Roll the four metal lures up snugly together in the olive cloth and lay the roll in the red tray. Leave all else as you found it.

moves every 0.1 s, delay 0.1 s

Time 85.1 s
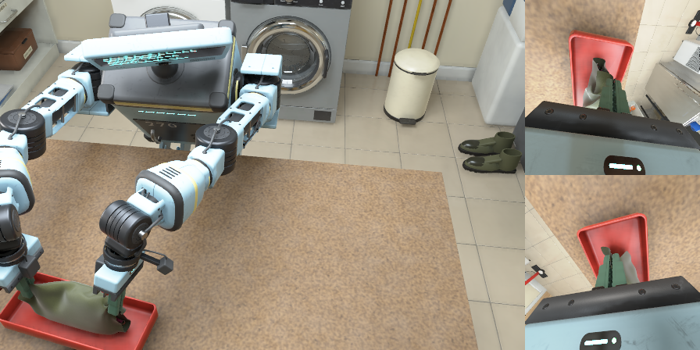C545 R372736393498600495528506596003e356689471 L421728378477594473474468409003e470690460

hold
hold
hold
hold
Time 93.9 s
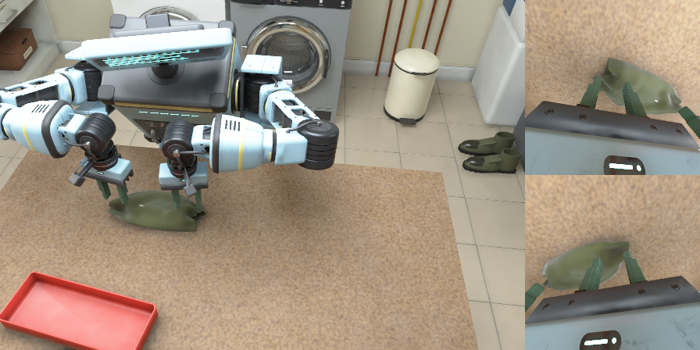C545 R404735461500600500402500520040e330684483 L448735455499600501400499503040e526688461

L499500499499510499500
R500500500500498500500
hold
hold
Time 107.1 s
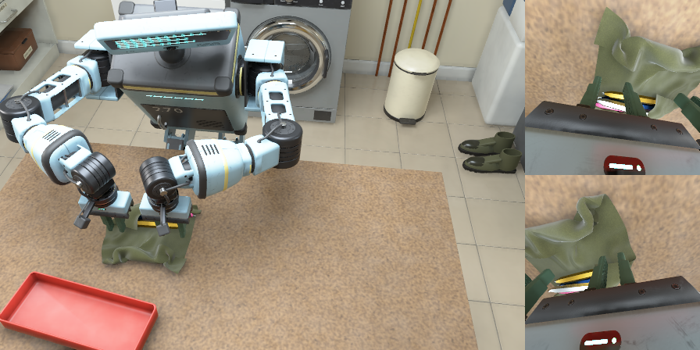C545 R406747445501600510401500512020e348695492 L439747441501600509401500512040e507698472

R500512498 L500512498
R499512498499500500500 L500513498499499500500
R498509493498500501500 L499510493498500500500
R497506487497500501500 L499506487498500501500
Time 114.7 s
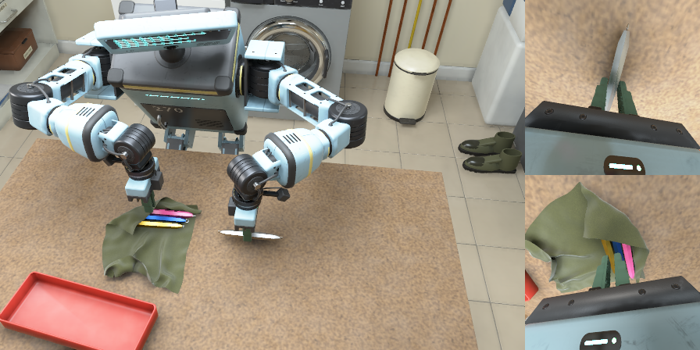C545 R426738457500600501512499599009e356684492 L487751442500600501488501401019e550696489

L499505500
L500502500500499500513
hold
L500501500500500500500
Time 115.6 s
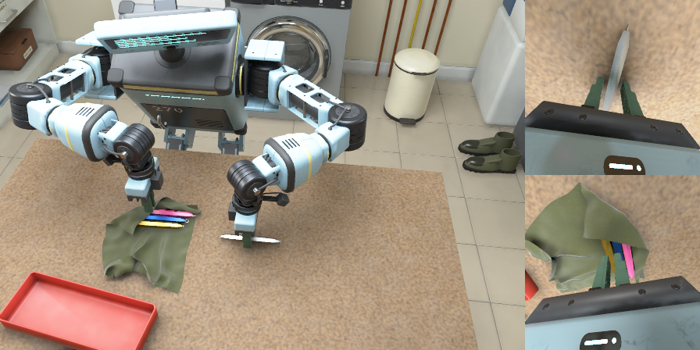C545 R426738457500600500512500599010e356684491 L487753442500600500488500401032e550697489

R504524502
R504523501
R503517501
R502510500
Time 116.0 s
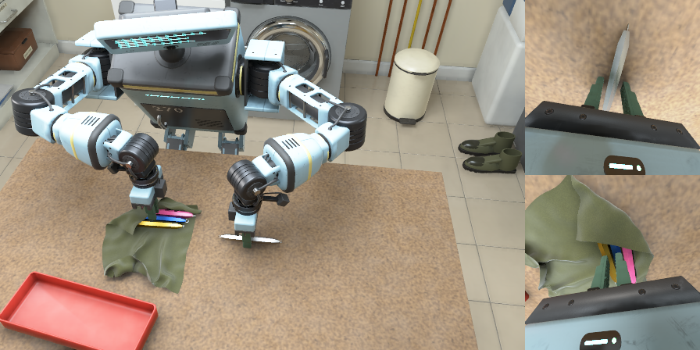C545 R428748457500600500512500599012e357689490 L487753442500600500488500401032e550697489

R500506500
R500505500
R499506500500500501500 L500500500
hold
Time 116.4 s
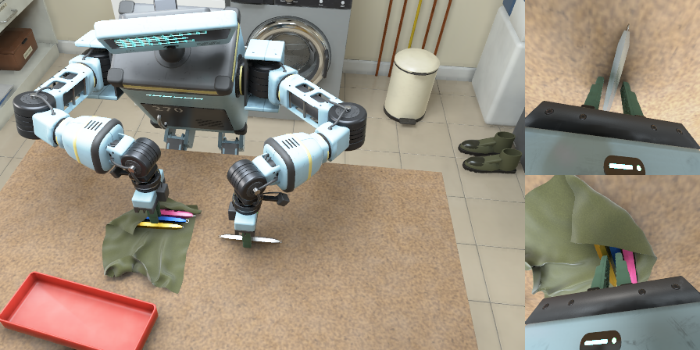C545 R428749458500600500512500599012e358690490 L487753442500600500488500401032e550697489

hold
R499505500
R499505499500500500503
R499505497
R499505494500500500507
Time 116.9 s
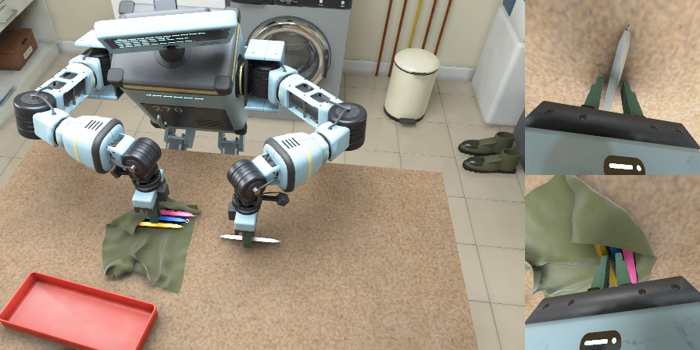C545 R428749457500600499512500599015e358690490 L487753442500600500488500401032e550697489

R498504491
R498505490500500500505
R498504489
R498505490500500501505
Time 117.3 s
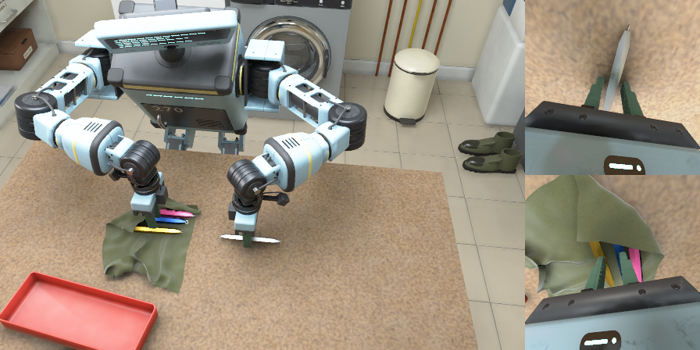C545 R428749454500600500512500599026e359691490 L487753442500600500488500401032e550697489

R498504490
R498505491500500500503
R498505493
R499505495
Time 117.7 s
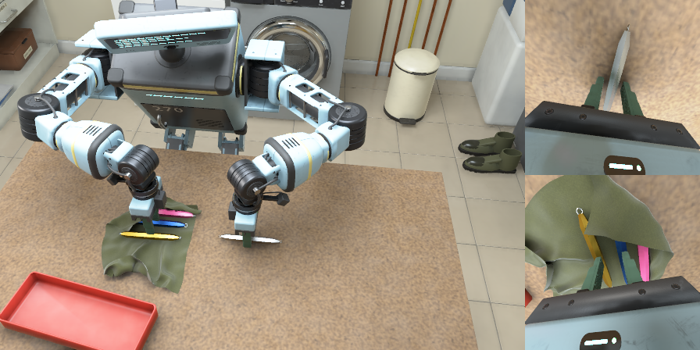C545 R427749451500600500512500599034e360691489 L487753442500600500488500401032e550697489

hold
hold
hold
hold
R499497499500501500504 L500493499
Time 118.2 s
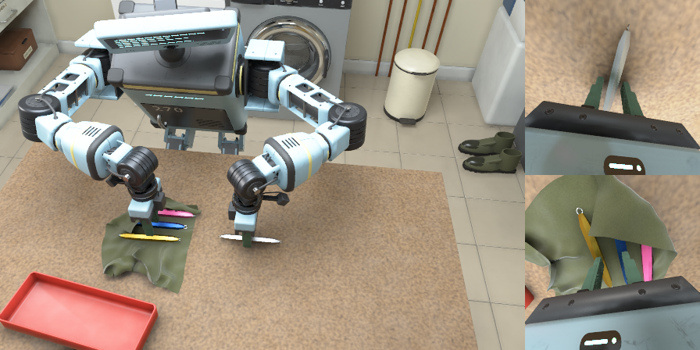C545 R427749450500600500512500599034e360691489 L487753442500600500488500401032e550697489

R498491497500500500500 L500484500
R496490490500499500500 L498479501e499489500
R494495485500498500500 L496478503500500500506e498487501
R495504487500498500500 L490480505
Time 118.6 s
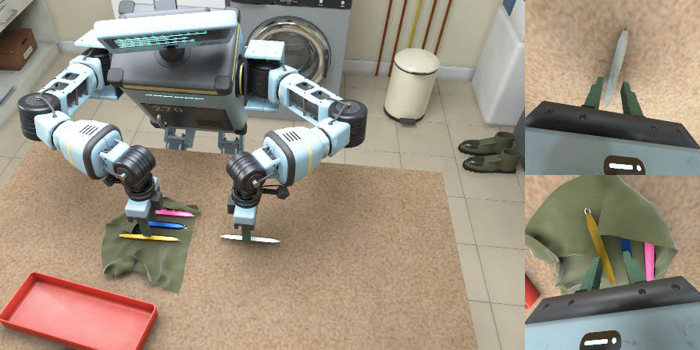C545 R425746446500600500510500599038e361691489 L486745443500600500488500401038e549693489

R497513493 L484484508
R499515497 L483487510
R499514499 L485491509
R500508500 L491496505
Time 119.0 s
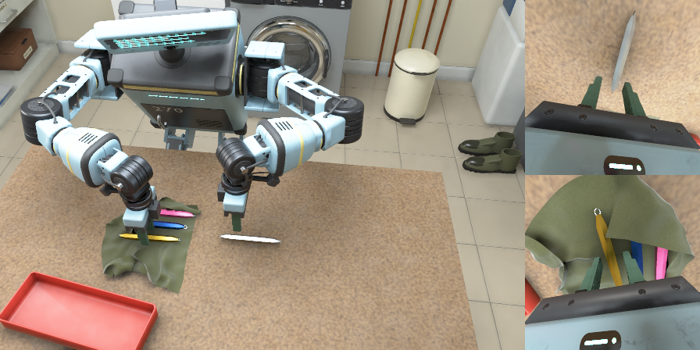C545 R425752444500600500509500600038e361694489 L479739447500600500488500401038e546690487

hold
hold
R500500500500499500470
hold
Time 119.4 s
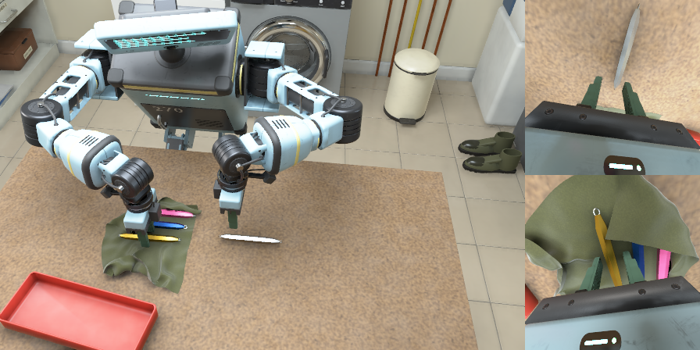C545 R425753444500600500509500600030e361695488 L479739447500600500488500401038e545690487

R500500500500500500500 L500500500
hold
hold
hold
R500492498500501500500
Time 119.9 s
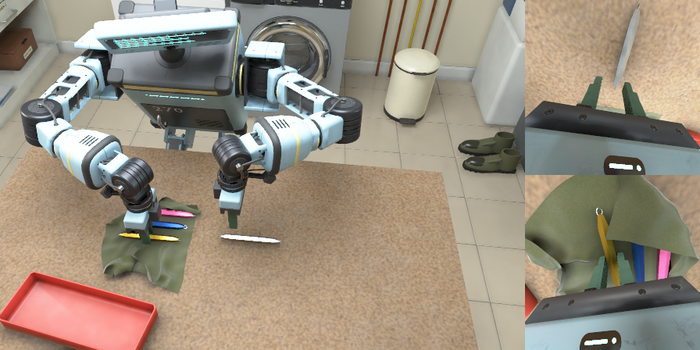C545 R425753444500600500509500600019e361695488 L479739447500600500488500401038e545690487

R500484495500502500500
R497477494500502500500
R493474497500502500500e498485503 L498500501e500500500
R483473501e487483506 L488500502e493496496
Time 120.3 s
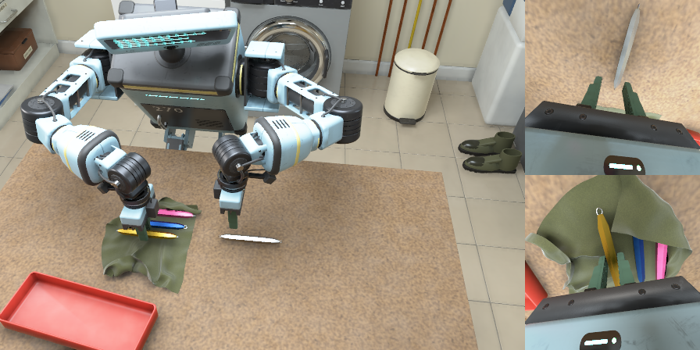C545 R423744442500600500512500599019e361690489 L478739447500600500488500401038e545690487

R471476505e475486508 L476501503e485497491
R457486509e461492512 L463500504e474496485
R448496513e452498516 L454501505e467495483
R444503515e450501519 L450501506
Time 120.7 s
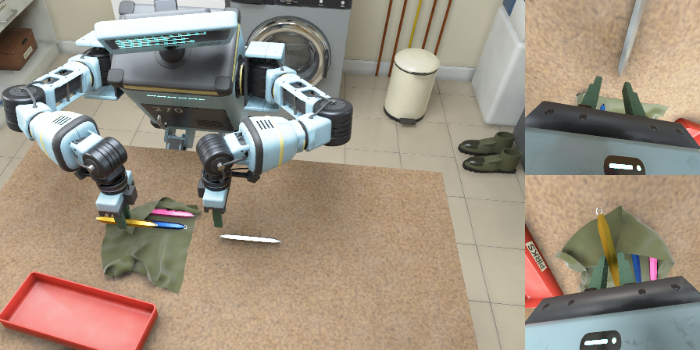C545 R406738446500600499512501599019e345687494 L464739449500600500488500401038e535688482

R444504516 L450501506499500500500
R444503516 L450501506
R444503515 L450502506500500500500
R444503515e460504530 L451502506
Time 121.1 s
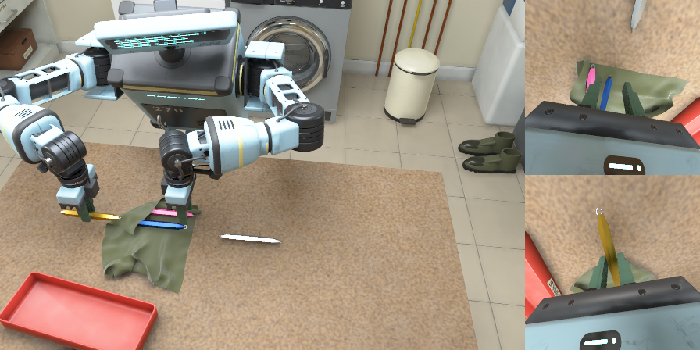C545 R382740452500600499512501599019e325689505 L442740452500600500488500401038e516688476

R446504515e464503531 L455503506
R455509512e471506527 L468511504
R468515509 L483520502
R484520505 L495523500
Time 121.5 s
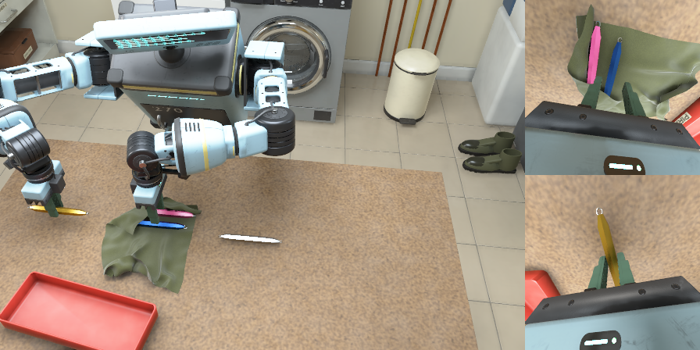C545 R362744458500600500512500599019e312692517 L428744454500600500488500401038e503690473

R495522501 L499521500e500506499
R500519500 L500517500e500506499
R500513500 L500514500e500506499
R500506500 L500508501e500506499
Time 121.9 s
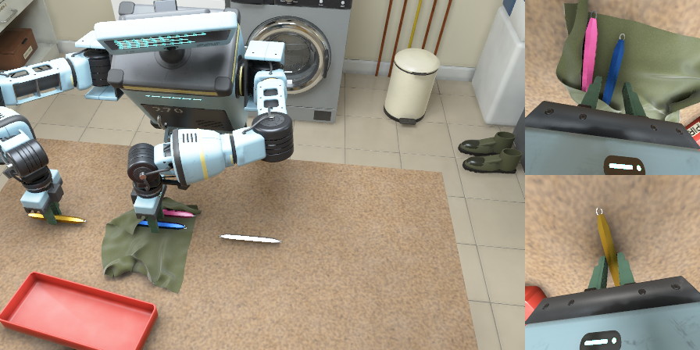C545 R361752458500600500512500599019e311696517 L427752454500600500488500401038e503693473

R500501500500500500513 L500502500500500500470e501502500
Le500500500
hold
hold
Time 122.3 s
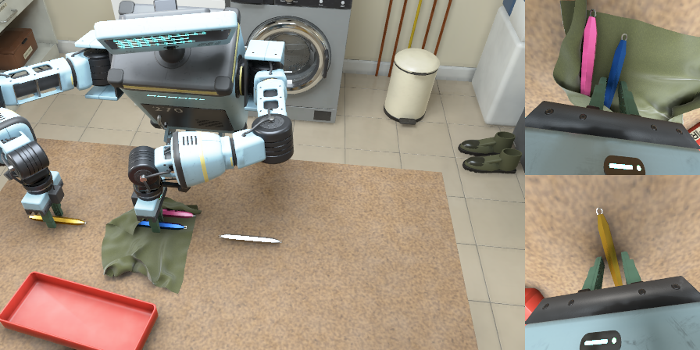C545 R361753458500600500512500599032e311696517 L427753454500600500488500401019e503694473

hold
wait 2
R500491500 L505496500
R501481500 L510492499
R504474500 L514489498
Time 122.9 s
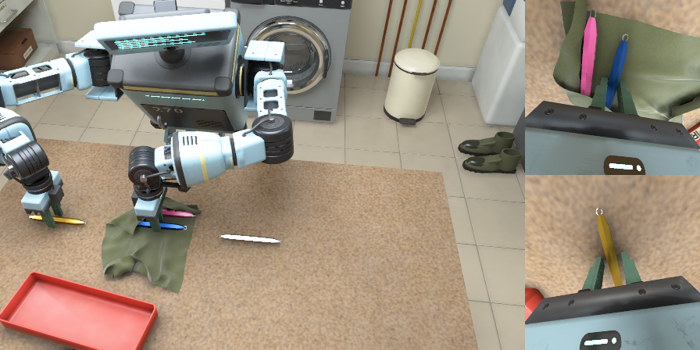C545 R361750458500600500512500599032e311694517 L429752454500600500488500401019e505693473

R509474501500500500480 L519487499
R522480502e510487492 L526485499
R536488503e517487485 L533484498
R546494504 L537485499
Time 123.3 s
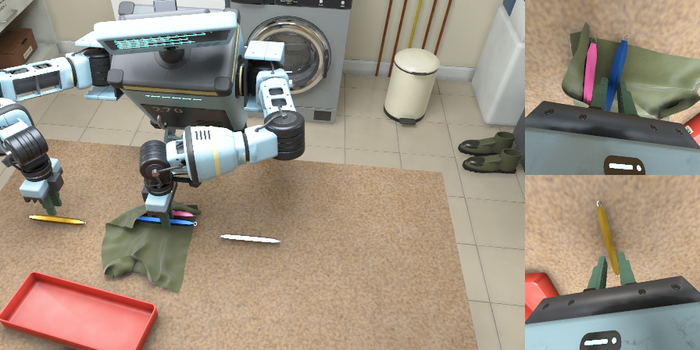C545 R368740459500600500512500599012e315689513 L438746453500600500488500401019e515690475

R551498504 L539488501
R552500505 L545493504500500500500e542497514
R552499505 L550496507e548498519
R552498505e535493478 L553497509e548502522
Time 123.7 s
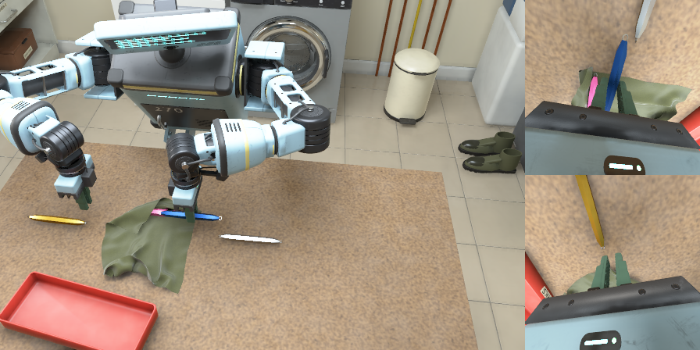C545 R389739461500600500512500599012e328687503 L457742454500600500488500401019e533689481

R552498505e537493480 L553498509e546503524
R552499504e539494481 L553498508e543503527
R552500504e541497482 L550500508
R551499505e541496485 L538507506
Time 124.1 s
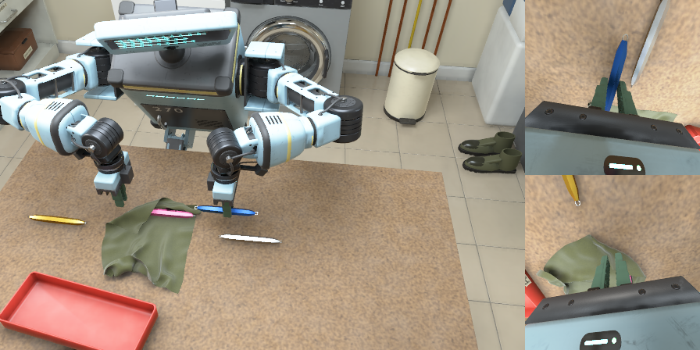C545 R412739463500600500512500599012e345685495 L480742457500600500488500401019e552691492

R548499505e539498488 L525515504
R537499503e531499492 L511520502
R525500502e522499495 L503520500
R512500501 L499516500
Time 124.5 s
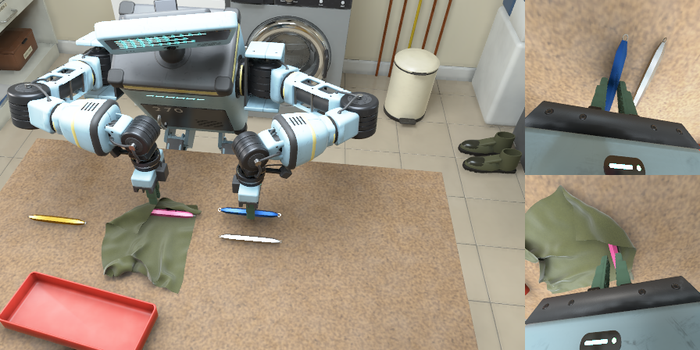C545 R431738465500600500512500599012e359684491 L489748458500600500488500401019e557695496

L499511500
L500506501
L500502500500500500513
R500499500
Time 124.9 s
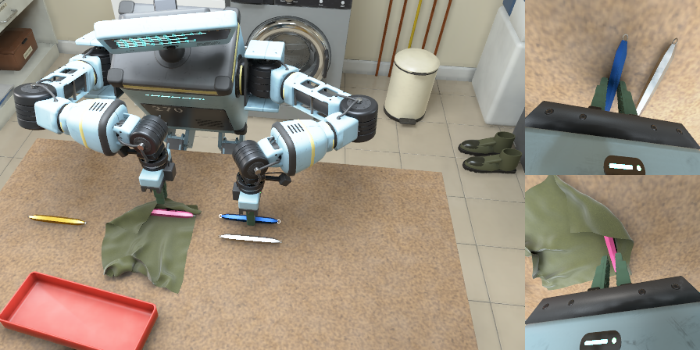C545 R432739465500600500512500599012e359684491 L489753459500600500488500401019e557696496

hold
hold
hold
hold
R500507499500500500516 L500492500
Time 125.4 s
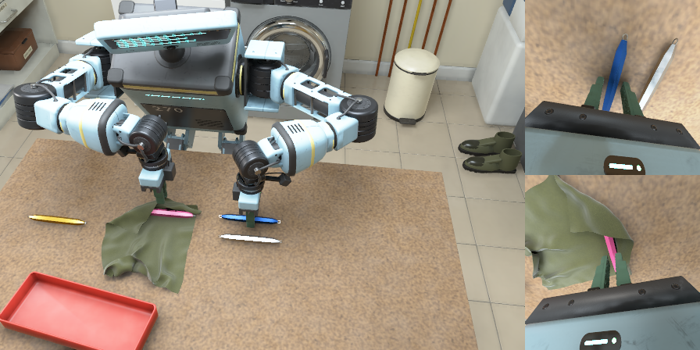C545 R432738465500600500512500599012e359684491 L489753458500600500488500401032e557696496

R500515499 L500484500
R500519500 L500479500
R500518500 L500478500
R500517499 L500477500
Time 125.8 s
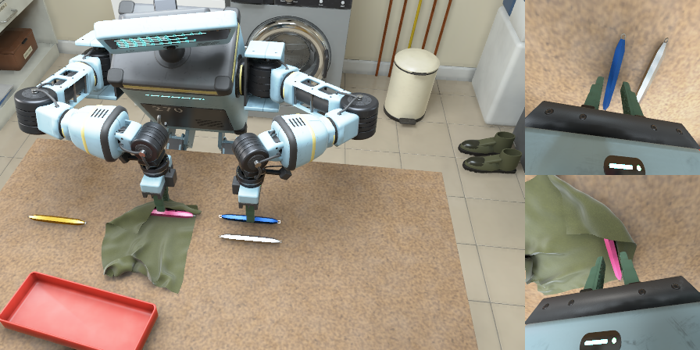C545 R432745464500600500512500599028e359688490 L489745458500600500488500401032e557693496

R500515499 L500477500
R500513500 L500479500
R500511500 L500483500
R500506500 L500491500
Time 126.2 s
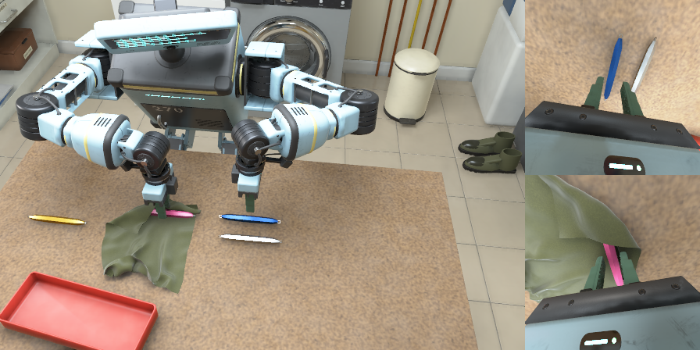C545 R432751464500600500512500599028e359691489 L489736458500600500488500401032e557690496

hold
R500500500
R500500500500500500480
hold
hold
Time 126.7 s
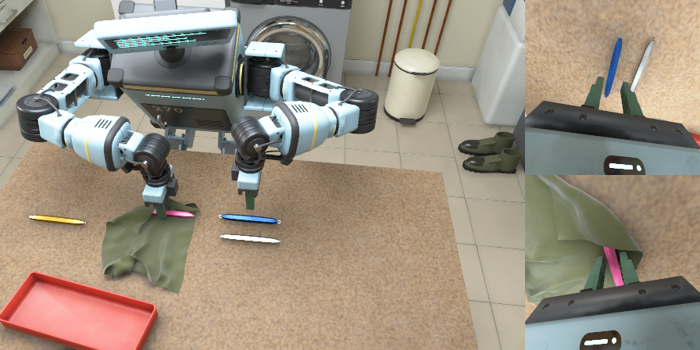C545 R432752464500600500512500599019e359691489 L489735458500600500488500401032e556690496

hold
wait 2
R502496499e503494500 Le500501500
R506492497 Le500497501
R512490496
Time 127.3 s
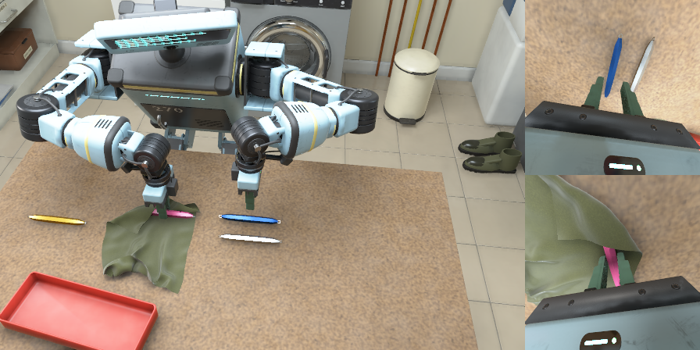C545 R433751464500600500512500599019e361690489 L489735458500600500488500401032e556690496

R517490496
R520490497
R518487497
R511479499
